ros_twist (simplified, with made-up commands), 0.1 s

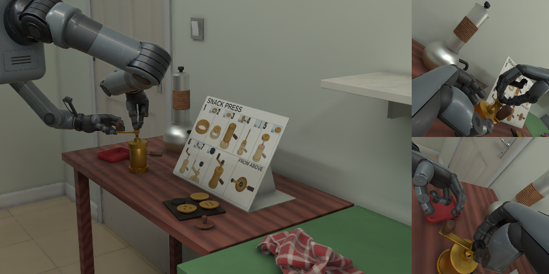R 478 -80 167, 0 0 -100, 82 57 0, 12, tips 11 32 122, 25 60 123, 6 62 124, -14 43 56. L 456 16 144, -16 -98 -13, -99 16 -1, 36, tips 17 -20 123, 26 -73 125, 6 -73 125, -13 -40 67. Base. Camera -668 -1480 616, 70 66 -27, 68 -73 0

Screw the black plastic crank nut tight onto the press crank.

right_twist: {linear: {x: 0.000, y: 0.000, z: 0.000}, angular: {x: 0.00, y: 0.00, z: 0.00}}
right_gripper: {position: 0.000}
right_thumb: {thumb_x: 0.000, thumb_y: 0.000, thumb_z: 0.000}
right_index: {index_x: 0.000, index_y: 0.000, index_z: 0.000}
right_middle: {middle_x: 0.000, middle_y: 0.000, middle_z: 0.000}
right_ring: {ring_x: 0.000, ring_y: 0.000, ring_z: 0.000}
left_twist: {linear: {x: 0.000, y: 0.000, z: 0.000}, angular: {x: 0.00, y: 0.00, z: 0.00}}
left_gripper: {position: 0.025}
left_thumb: {thumb_x: 0.000, thumb_y: 0.000, thumb_z: 0.000}
left_index: {index_x: 0.000, index_y: 0.000, index_z: 0.000}
left_middle: {middle_x: 0.000, middle_y: 0.000, middle_z: 0.000}
left_ring: {ring_x: 0.000, ring_y: 0.000, ring_z: 0.000}
cmd_vel: {linear: {x: 0.000, y: 0.000}, angular: {z: 0.00}}
